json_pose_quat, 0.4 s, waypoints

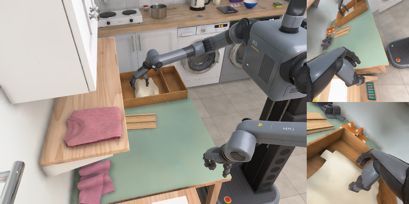R 616 -446 872, -2 0 -100, 100 2 -2, 71, tips 16 3 123, 28 90 125, 6 91 125, -17 91 121. L 393 296 962, -10 19 -98, -43 88 21, 43, tips 17 -17 124, 26 -77 125, 6 -76 125, -13 -40 67. Base. Camera 681 720 1699, -9 -76 -64, -99 16 -5
{"right": {"position": [0.616, -0.446, 0.872], "rotation": [0.007, -0.700, -0.714, 0.008], "gripper": 0.071, "thumb": [0.016, 0.003, 0.123], "index": [0.028, 0.090, 0.125], "middle": [0.006, 0.091, 0.125], "ring": [-0.017, 0.091, 0.121]}, "left": {"position": [0.393, 0.296, 0.962], "rotation": [0.026, 0.225, -0.969, -0.102], "gripper": 0.043, "thumb": [0.017, -0.017, 0.124], "index": [0.026, -0.077, 0.125], "middle": [0.006, -0.076, 0.125], "ring": [-0.013, -0.040, 0.067]}, "base": [0.000, 0.000, 0.000]}

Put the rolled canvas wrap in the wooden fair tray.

{"right": {"position": [0.617, -0.445, 0.851], "rotation": [0.004, -0.700, -0.714, 0.007], "gripper": 0.072, "thumb": [0.017, 0.003, 0.123], "index": [0.027, 0.090, 0.125], "ring": [-0.016, 0.091, 0.121]}, "left": {"rotation": [0.025, 0.230, -0.968, -0.099]}}
